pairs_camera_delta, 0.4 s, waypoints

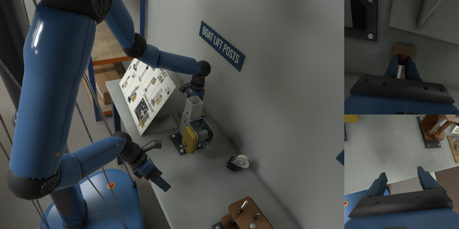R -39 242 905, 58 67 46, 36 29 -89, 83. L 87 -37 1237, -22 75 62, -43 -65 63, 23. Base. Camera 883, 10 -72 -69

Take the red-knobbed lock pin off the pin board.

R: position x=+0 y=+0 z=+0 | L: position x=+62 y=-2 z=-136 rotation rx=-6.5 ry=-4.7 rz=-6.3 grip=-22 | base forward=+0 left=+0 turn_left=+0.0
